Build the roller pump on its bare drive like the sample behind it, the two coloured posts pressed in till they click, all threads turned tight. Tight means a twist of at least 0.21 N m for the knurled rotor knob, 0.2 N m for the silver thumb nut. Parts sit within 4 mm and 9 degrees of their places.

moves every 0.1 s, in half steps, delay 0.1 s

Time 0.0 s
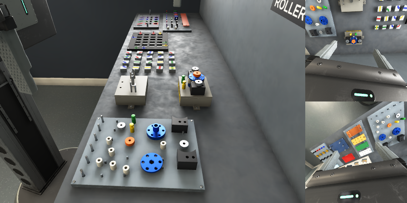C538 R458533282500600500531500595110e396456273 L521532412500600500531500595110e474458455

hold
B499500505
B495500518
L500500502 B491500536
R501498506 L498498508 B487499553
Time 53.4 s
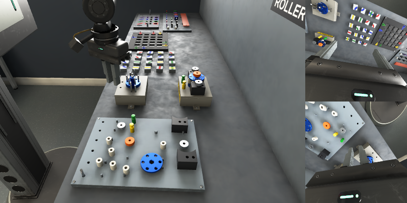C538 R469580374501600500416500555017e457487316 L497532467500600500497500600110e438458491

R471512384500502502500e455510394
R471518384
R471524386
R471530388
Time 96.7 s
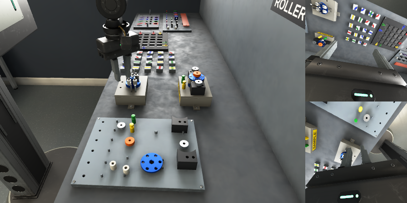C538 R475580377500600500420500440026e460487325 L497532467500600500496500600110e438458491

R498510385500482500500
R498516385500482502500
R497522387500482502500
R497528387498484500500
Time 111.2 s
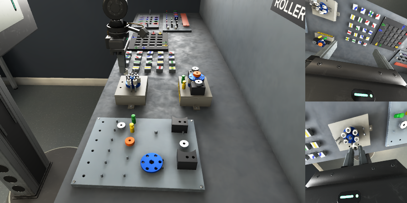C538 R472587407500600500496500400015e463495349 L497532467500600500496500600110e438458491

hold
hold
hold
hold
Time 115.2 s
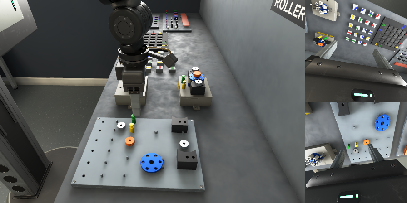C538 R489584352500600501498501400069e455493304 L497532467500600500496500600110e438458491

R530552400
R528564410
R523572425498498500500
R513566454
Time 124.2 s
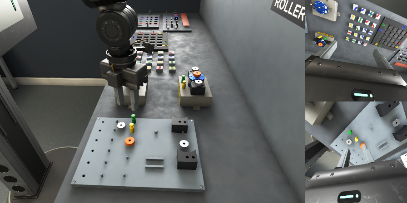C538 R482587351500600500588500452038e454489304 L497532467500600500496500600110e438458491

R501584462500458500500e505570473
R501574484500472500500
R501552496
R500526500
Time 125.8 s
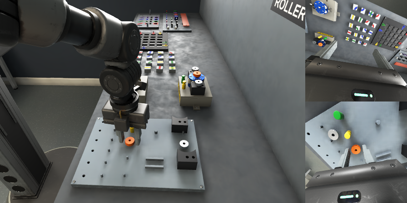C538 R482610342500600500598500479038e455505299 L497532467500600500496500600110e438458491

hold
R500500500500500500462
hold
hold
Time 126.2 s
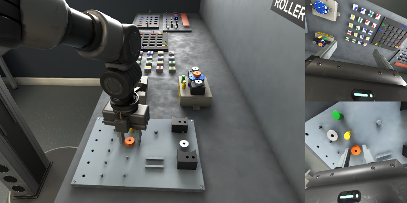C538 R482611342500600500598500479037e455506299 L497532467500600500496500600110e438458491

hold
hold
hold
R500480502500486500500
R498458508500474500500
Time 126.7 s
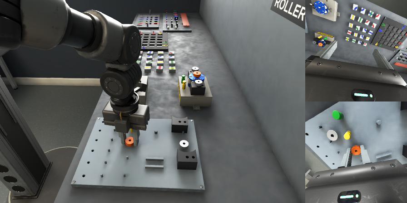C538 R482611342500600500598500479026e456506299 L497532467500600500496500600110e438458491

R498434530500464500500
R498424555500460500500
R496426583500456500500
R497436599500454500500e517448579
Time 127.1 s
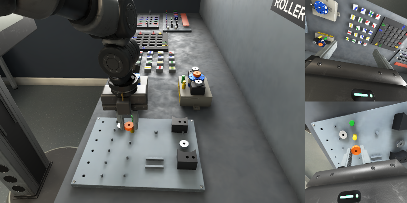C538 R482598348500600500600500504026e455498301 L496532467500600500496500600110e438458491

R497452609500454500500
R496462613500454500500
R496472615500452500500
R496478617500452500500
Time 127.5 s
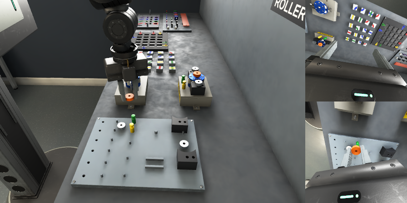C538 R481589370500600500594500535026e459490318 L497532467500600500496500600110e438458491

R495484619500452500500
R495488619500454500500
R496496617500456500500
R496502607502460500500
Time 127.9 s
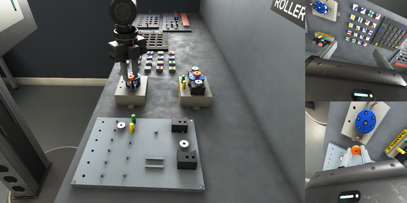C538 R480586390500600500580500560026e461488339 L497532467500600500496500600110e438458491

R497512581502462500500
R498518553500466500500
R499516524500478500500
hold
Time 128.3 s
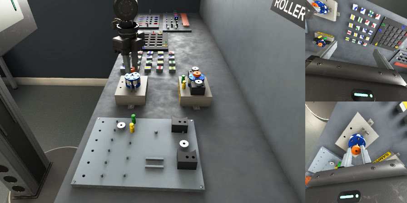C538 R479588408500600499560501580026e460489355 L497532467500600500496500600110e438458491

hold
hold
hold
R500502500500484500500
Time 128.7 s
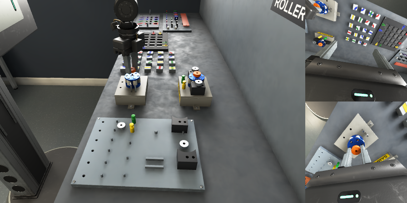C538 R479589408500600500558500581026e460490356 L497532467500600500496500600110e438458491

R500506500500468500500
R498508500500460500500
R498510500500460500500
R500512500500460500500e496492509
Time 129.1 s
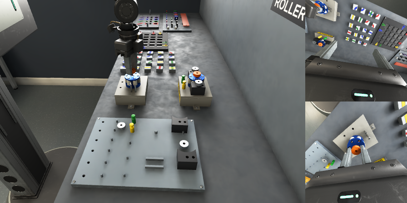C538 R479590408500600500541500591026e460489357 L497532467500600500496500600110e438458491

R500512500500462500500
R500508500500474500500
hold
hold
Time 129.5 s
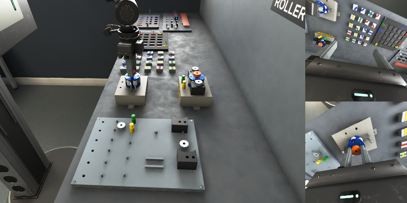C538 R479591408500600500521500598026e459488359 L496532467500600500496500600110e438458491

hold
R500504500500548500500
R500504500500596500500
R500504500500626500500
R500504500500630500500
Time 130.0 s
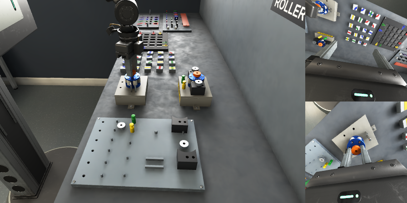C538 R479591408500600500539500592026e460490358 L496532467500600500496500600110e438458491

R500504500500632500500
R500504500500630500500
R500504500500632500500
R500504500500634500500
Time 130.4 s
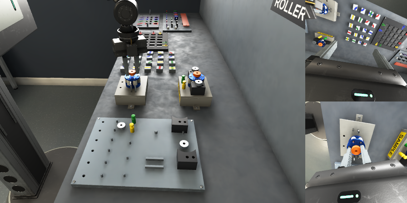C538 R479592408500600500598500521026e462496355 L496532467500600500496500600110e438458491

R500502500500632500500e503514496
R500502500500632500500e500504498
R500502500500630500500e500498502
R500502500500630500500e502510498
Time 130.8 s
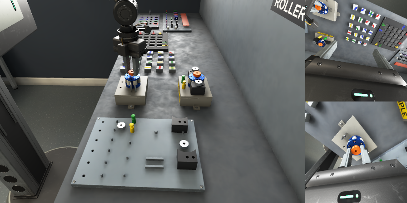C538 R479592408500600500578500438026e463500354 L496532467500600500496500600110e438458491

R500502500500630500500e500500498
R500502500500630500500e500502498
R500502500500630500500e500500502
R500502500500632500500e500502498
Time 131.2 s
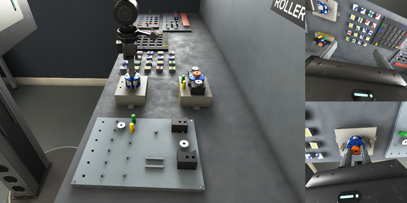C538 R479592408500600500503500400026e463500354 L496532467500600500496500600110e438458491

R500502500500630500500e500500498
R500502500500630500500e500498500
R500502500500630500500e500502498
R500502500500630500500e500502498
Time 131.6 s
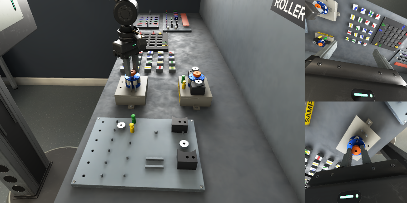C538 R479592408500600500433500426026e463500354 L496532467500600500496500600110e438458491

R500502500500630500500e500504498
R500502500500630500500e500498500
R500502500500630500500e501502496
R500502500500630500500e500500500
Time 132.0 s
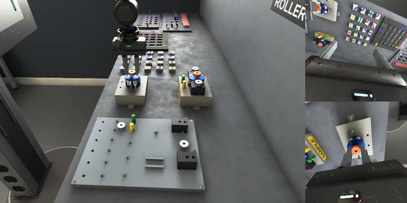C538 R479592408500600500401500515026e463500354 L496532467500600500496500600110e438458491

R500502500500630500500
R500502500500622500500e503514496
R500502500500580500500
R500502500500536500500
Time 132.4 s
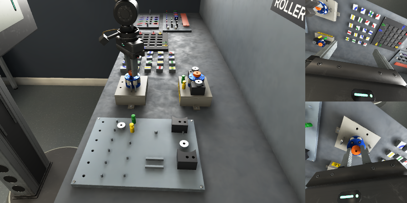C538 R479592408500600500447500585026e464502353 L497532467500600500496500600110e438458491

hold
hold
R500502500500498500510
R500502500500498500507
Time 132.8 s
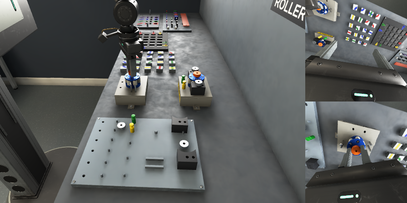C538 R479592408500600500462500592026e464502353 L496532467500600500496500600110e438458491

hold
hold
R498498500500492500500
R498498500500450500500
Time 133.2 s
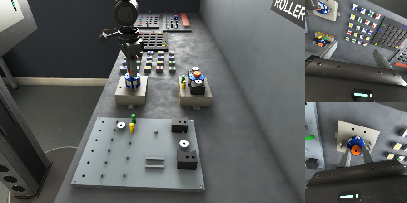C538 R479592408500600500461500592033e464502353 L497532467500600500496500600110e438458491

R500498500500404500500
R500498500500376500500e494472511
R500498500500372500500
R500500500500368500500e489462512
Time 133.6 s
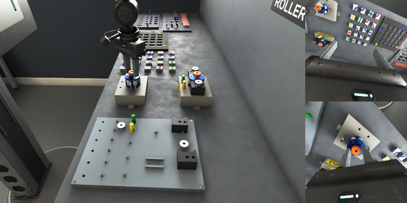C538 R479592408500600500420500560033e463499354 L497532467500600500496500600110e438458491

R500500500500368500500
R500498500500368500500
R500498500500368500500
R500500500500368500500e487466514
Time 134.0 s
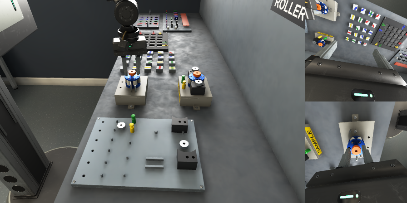C538 R479592408500600500403500476033e461493357 L497532467500600500496500600110e438458491

R500500498500370500500
R500500500500370500500e492480511
R498500500500368500500e497492504
R498500500502368500500e498494498
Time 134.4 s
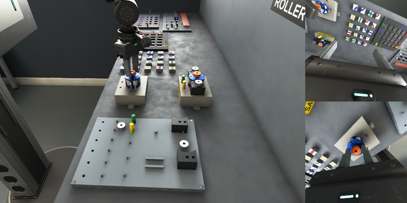C538 R479592408500600500448500415033e459487360 L497532467500600500496500600110e438458491

R500500498502368500500e501500496
R500500500500368500500e500500500
R500500500500368500500e500500500
R500500502500370500500e500502500
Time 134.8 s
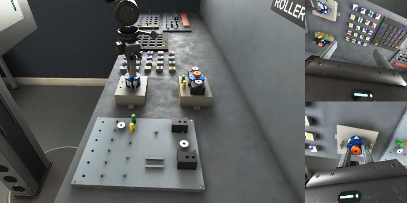C538 R479592408500600500534500406033e459487360 L497532467500600500496500600110e438458491

R500500500500370500500e500502498
R500500500500368500500e500500498
R500498498500368500500e500498498
R500500500500368500500e500500500
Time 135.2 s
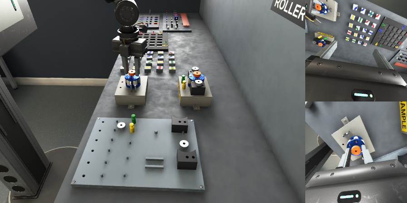C538 R479592408500600500597500477033e459487360 L497532467500600500496500600110e438458491

R498500500500368500500e500500500
R498500500500368500500e500502498
R500498500500376500500
R500500500500418500500
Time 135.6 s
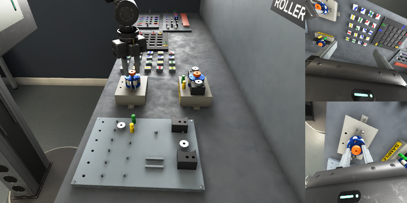C538 R479592408500600500579500561033e459487360 L497532467500600500496500600110e438458491

R500500500500464500500
hold
hold
R500498500500500500467
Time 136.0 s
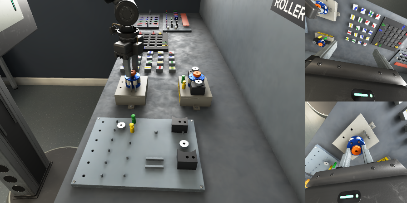C538 R479592408500600500551500586033e458486360 L497532467500600500496500600110e438458491

hold
hold
hold
R500500500500510500500
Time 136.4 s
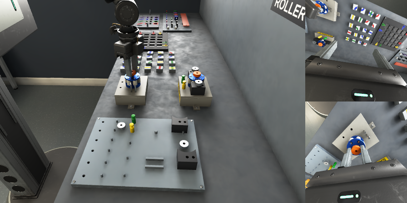C538 R479592408500600500551500586027e458486360 L497532467500600500496500600110e438458491

R500500500500550500500
R500500500500596500500
R500500500500624500500
R500500500500632500500
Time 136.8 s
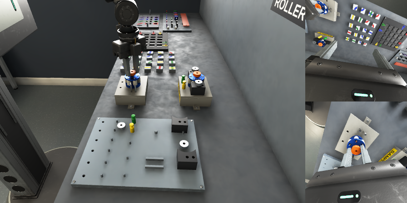C538 R479592408500600500575500566027e459488359 L497532467500600500496500600110e438458491

R500500500500632500500
R500500500500632500500
R500500500500632500500
R500500500500632500500
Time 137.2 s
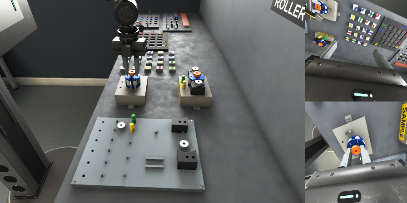C538 R479592408500600500596500473027e462494356 L497532467500600500496500600110e438458491

R500500500500630500500
R500500500500632500500e503512493
R500500500500632500500
R500500500500632500500e500498500
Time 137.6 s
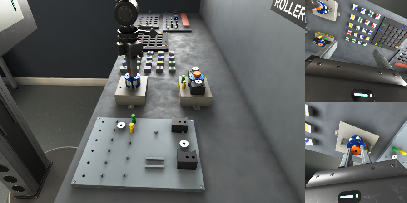C538 R479592408500600500540500408027e463500353 L497532467500600500496500600110e438458491

R500500500500632500500e500500498
R500500500500632500500e498490500
R500498500500632500500
R500498500500632500500e500500500
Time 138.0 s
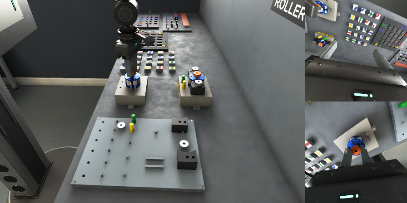C538 R479592408500600500464500407027e463500353 L496532467500600500496500600110e438458491

R500498500500632500500e500500500
R500498500500632500500e499496504
R500498500500632500500e499496504
R500498500500632500500e500500500
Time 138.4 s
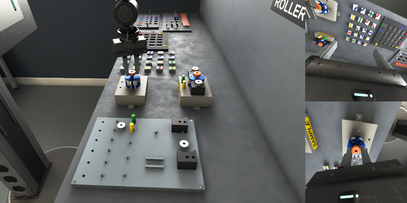C538 R479592408500600500402500481027e463500353 L497532467500600500496500600110e438458491

R500498500500630500500e500500502
R500498500500630500500e500502500
R500498500500630500500e500500500
R500498500500624500500e500502500
